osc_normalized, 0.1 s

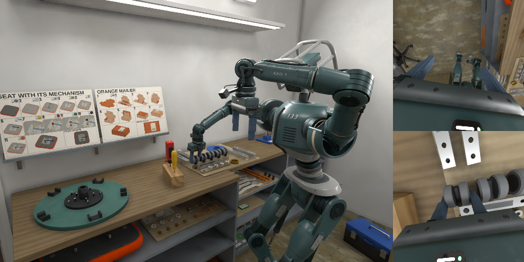R 418 -458 847, 7 -17 -98, -93 -38 0, 47. L 431 213 1202, 0 0 -100, 0 -100 0, 110. Base. Camera 794 935 1408, -26 -93 -25, -96 26 1

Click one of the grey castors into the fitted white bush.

[0.002, -0.004, 0.059, 0.000, 0.000, 0.000, 0.31, 0.000, 0.000, 0.000, 0.000, 0.000, 0.000, -1.00, 0.000, 0.000, 0.000]
